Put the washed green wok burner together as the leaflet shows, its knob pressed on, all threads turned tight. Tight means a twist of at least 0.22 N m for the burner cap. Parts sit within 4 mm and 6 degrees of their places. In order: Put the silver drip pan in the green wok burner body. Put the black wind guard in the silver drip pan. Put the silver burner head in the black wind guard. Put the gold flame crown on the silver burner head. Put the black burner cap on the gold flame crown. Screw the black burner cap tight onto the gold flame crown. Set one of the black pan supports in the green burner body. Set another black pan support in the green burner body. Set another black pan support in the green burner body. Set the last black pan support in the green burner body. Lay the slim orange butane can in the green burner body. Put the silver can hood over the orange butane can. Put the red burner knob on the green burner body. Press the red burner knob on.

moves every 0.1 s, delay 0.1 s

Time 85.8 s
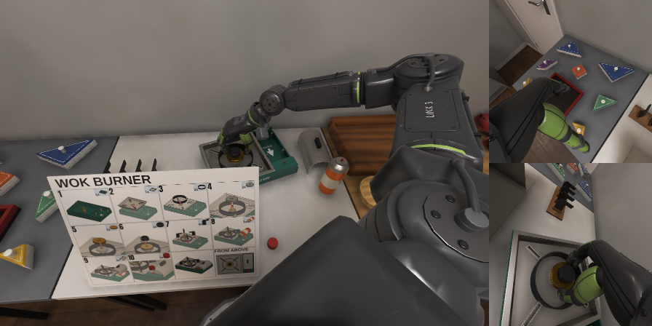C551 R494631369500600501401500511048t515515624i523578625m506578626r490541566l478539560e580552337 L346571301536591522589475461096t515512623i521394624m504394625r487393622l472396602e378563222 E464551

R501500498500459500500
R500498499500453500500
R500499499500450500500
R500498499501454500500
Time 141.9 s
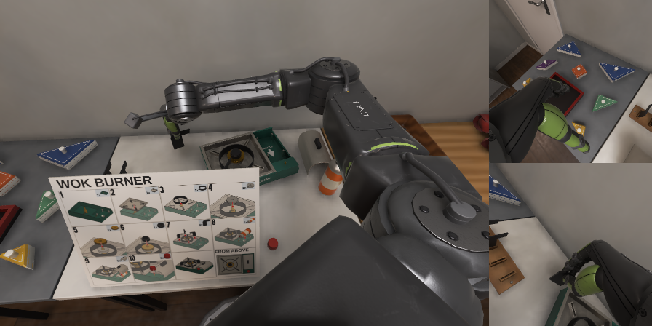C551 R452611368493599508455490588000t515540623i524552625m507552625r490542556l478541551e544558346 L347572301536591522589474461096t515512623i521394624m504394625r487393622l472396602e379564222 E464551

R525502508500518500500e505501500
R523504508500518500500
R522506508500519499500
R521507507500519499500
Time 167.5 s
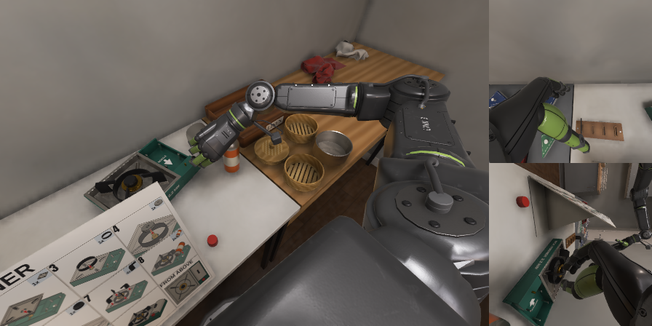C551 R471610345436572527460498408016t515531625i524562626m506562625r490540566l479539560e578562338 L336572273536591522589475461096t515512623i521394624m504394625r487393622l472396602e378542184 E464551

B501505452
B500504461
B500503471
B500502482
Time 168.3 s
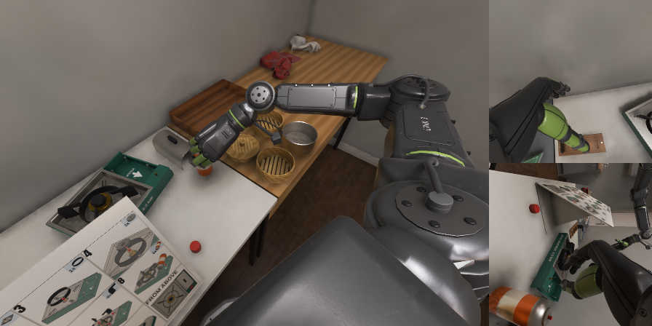C551 R471610345435572527460498408016t515531625i524562626m506562625r490540566l479539560e581562336 L336572273536591522589475461096t515512623i521394624m504394625r487393622l472396602e377542187 E464551

hold
E507501
E530501
E562502
E595503
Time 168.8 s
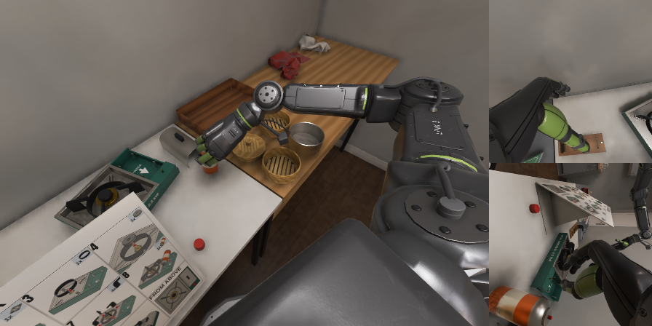C551 R479610347437572531454498411016t515531625i524562626m506562625r490540566l479539560e587562331 L339571283537591520586475456096t515512623i521394624m504394625r487393622l472396602e374542195 E468551

E620504
E631505
E626505
E606504
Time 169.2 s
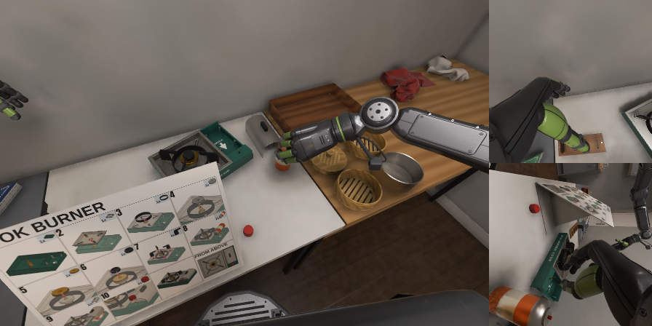C552 R537609344460572557417498444016t515531625i524562626m506562625r490540566l479539560e625561277 L384571355542591500554475420096t515512623i521394624m504394625r487393622l472396602e373542261 E497552

E573503
hold
hold
hold
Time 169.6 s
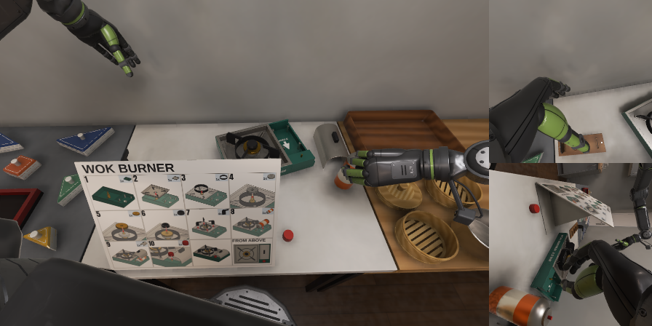C553 R570609327480572567404498472016t515531625i524562626m506562625r490540566l479539560e633561237 L428571385540591487527475407096t515512623i521394624m504394625r487393622l472396602e388542299 E515553

hold
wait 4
Li501500500r500508501l500501501
Li502500500m501500500r500538496l502520507
Li502500500m502500500r502563471l505552498
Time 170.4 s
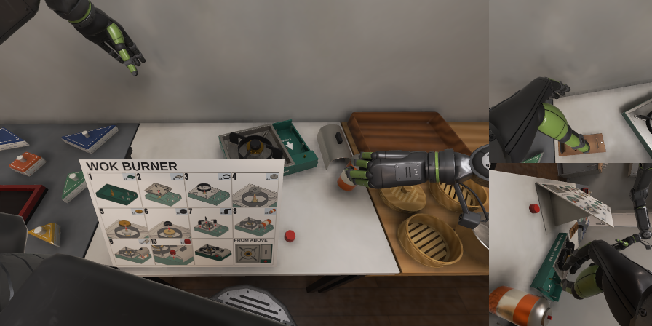C553 R571609327480572567404498473016t515531625i524562626m506562625r490540566l479539560e633561236 L430571386540591486526475407096t515512623i522395624m504394625r487399622l472397603e388541301 E515553

Lr502553450l507562471
Lr502526452l505541452
Lr501505473l502514462
Ll500500482
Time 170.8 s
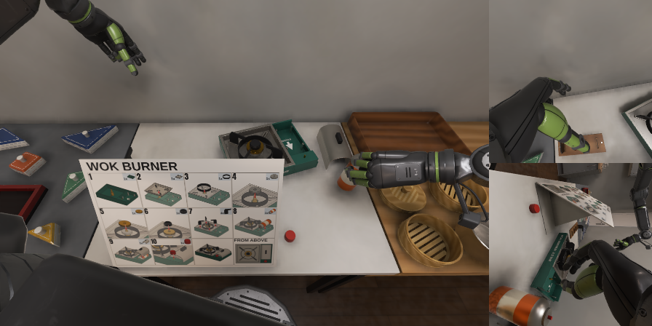C553 R571609327480572567404498473016t515531625i524562626m506562625r490540566l479539560e633561236 L430571386540591486526475407096t515512623i523394624m506394625r489460572l479462570e388541301 E515553

hold
L500500498r500500498
L499506497497497501500
L498518495492492503500
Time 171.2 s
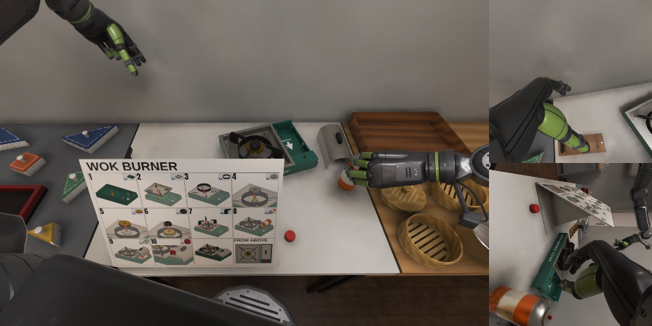C553 R571609327480572567404498473016t515531625i524562626m506562625r490540566l479539560e633561236 L429571386540591486526474407096t515512623i523394624m506394625r490460567l478462560e388542300 E515553

L496530493488487505500
L493541489484482507500
L490549484482477510500
L486553480482473515500
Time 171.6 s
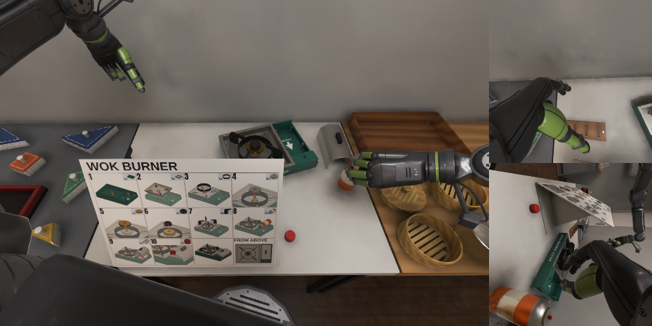C553 R571609327480572567404498473016t515531625i524562626m506562625r490540566l479539560e632561236 L427587382537590476548460422096t515512623i523394624m506394625r490460566l478462560e391543303 E515553

L482553476483470519500
L479549473485469522500
L477544473489471525500
L476537473492473526500
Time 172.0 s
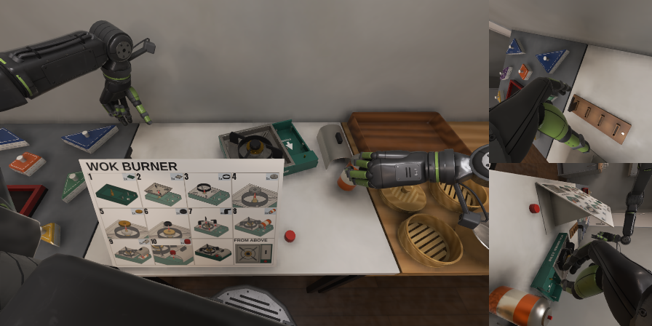C553 R571609326480572567404498473016t515531625i524562626m506562625r490540566l479539560e632561236 L418609371523592467586465464096t515512623i523394624m506394625r490460566l478462560e395548308 E515553

L478530475496477526500
L481522478498481524500
L484514482500486520500
L489508488501491515500
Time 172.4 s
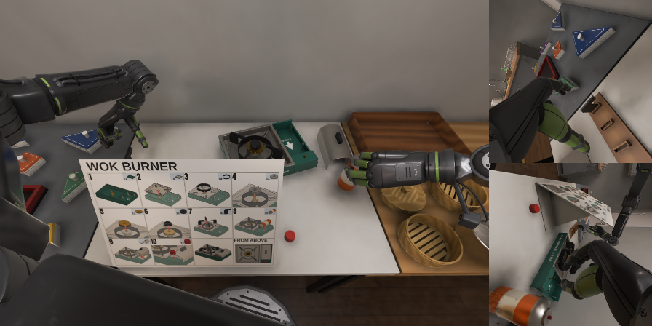C553 R571609326480572567404498473016t515531625i524562626m506562625r490540566l479539560e632561236 L408622361500594465600499496096t515512623i523394624m506394625r490460566l478462560e399553312 E515553

L494504493500495508500
L498501496500498503500
hold
L500499499
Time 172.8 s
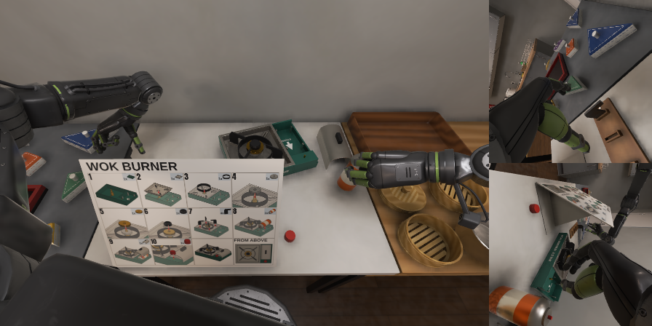C553 R571609326480572567404498473016t515531625i524562626m506562625r490540566l479539560e632561236 L405624359492593465599510503096t515512623i523394624m506394625r490460566l478462560e401555313 E515553

hold
Lt500495501i500508501m500506500
Lt500488501i500515501m500512500
Lt500488501i501514501m500512500
Lt500487500i501511500m500512500
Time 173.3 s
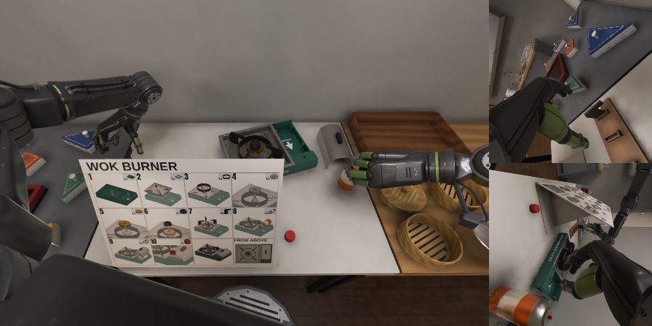C553 R571609326480572567404498473016t515531625i524562626m506562625r490540566l479539560e632561236 L405624359492593465599510503090t515507624i523403626m506400625r490460566l478462560e401555313 E515553

Lt500488500i500511500m500512500
Lt500487500i500511500m500512500
Lt500487500i500511500m500512500
Lt500489500i500512500m500512500
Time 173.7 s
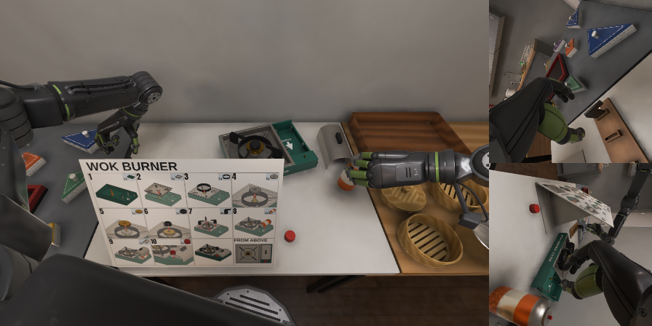C553 R571609326480572567404498473016t515531625i524562626m506562625r490540566l479539560e632561236 L405624359492593465599510503056t515489624i524420626m506417625r490460566l478462560e401555313 E515553

Lt500490500i500513500m500512500
Lt500491500i500508500m500512500
Lt500491500i500506500m500505500
Lt500497500m500505500
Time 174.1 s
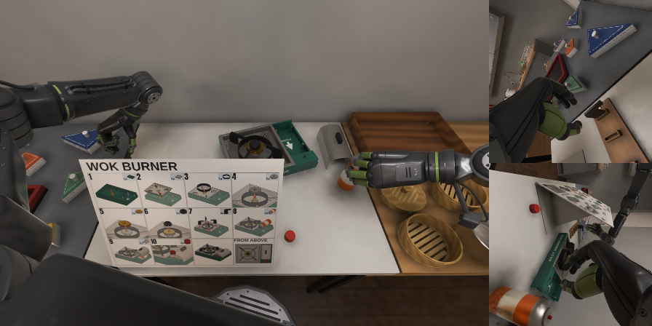C553 R571609326480572567404498473016t515531625i524562626m506562625r490540566l479539560e632561236 L405624359492593465599510503029t515476624i524433626m506432625r490460566l478462560e401555313 E515553

Lt500496500
Lt500497499i500503499m500503499l501499499
Lt501487497i499507498m500506498r500499498l501499498
Lt500497499i500502499m500502499r500499500l500500499
